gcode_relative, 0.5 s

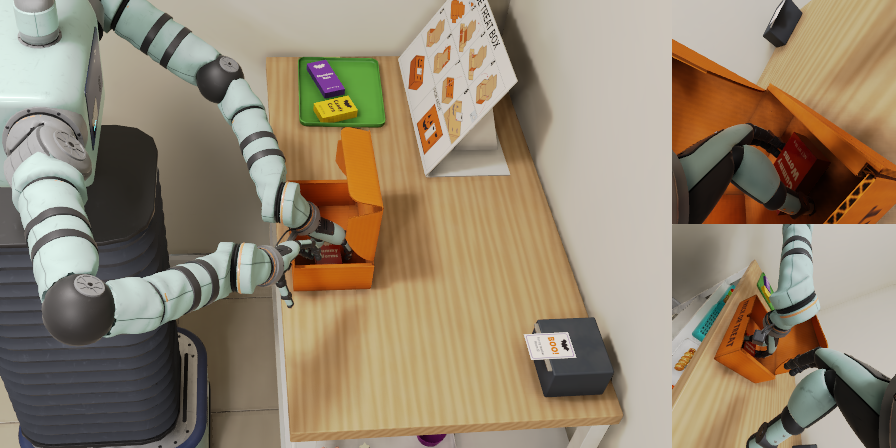R 429 -276 1011, 43 0 -90, 46 86 22, 81, tips 12 -10 103, 18 89 104, 4 90 106. L 497 -112 882, 0 21 -98, -100 1 0, 64, tips 13 -1 105, 18 -78 106, 3 -78 105. Base. Camera 330 -1228 2190, 11 67 -73, 99 -9 6

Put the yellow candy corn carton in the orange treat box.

T2 G91 G1 X-31.7 Y40.9 Z78.6 A-0.5 B0.2 C-4.9 S70.2
T2 M100 (thumb) -0.1 2.5 0.0
T2 M100 (index) 0.0 -2.8 0.0
T2 M100 (middle) -0.1 -2.8 0.0
